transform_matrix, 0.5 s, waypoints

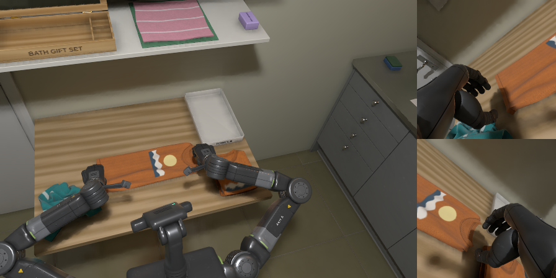R 556 -204 133, 26 0 -97, 97 0 26, 41, tips 15 19 124, 21 75 125, 4 75 125, -13 75 122, -28 78 110. L 555 181 132, 26 1 -97, -97 -1 -26, 41, tips 15 -19 124, 21 -75 125, 4 -75 125, -13 -76 122, -28 -77 109. Base. Camera -181 93 1244, 58 -26 -77, -30 -95 9
right matrix: -0.004 0.965 0.261 0.556 1.000 0.004 -0.001 -0.204 -0.002 0.261 -0.965 0.133; gripper: 0.041; thumb: 0.015 0.019 0.124; index: 0.021 0.075 0.125; middle: 0.004 0.075 0.125; ring: -0.013 0.075 0.122; little: -0.028 0.078 0.110
left matrix: 0.008 -0.966 0.258 0.555 -1.000 -0.007 0.007 0.181 -0.005 -0.258 -0.966 0.132; gripper: 0.041; thumb: 0.015 -0.019 0.124; index: 0.021 -0.075 0.125; middle: 0.004 -0.075 0.125; ring: -0.013 -0.076 0.122; little: -0.028 -0.077 0.109
base: 0.000 0.000 0.000

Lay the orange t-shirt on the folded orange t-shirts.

right matrix: -0.003 0.965 0.262 0.556 1.000 0.004 -0.001 -0.205 -0.002 0.262 -0.965 0.133; index: 0.021 0.074 0.125
left matrix: 0.008 -0.966 0.259 0.555 -1.000 -0.007 0.008 0.179 -0.006 -0.259 -0.966 0.132; ring: -0.013 -0.075 0.122
base: 0.004 0.030 -0.069
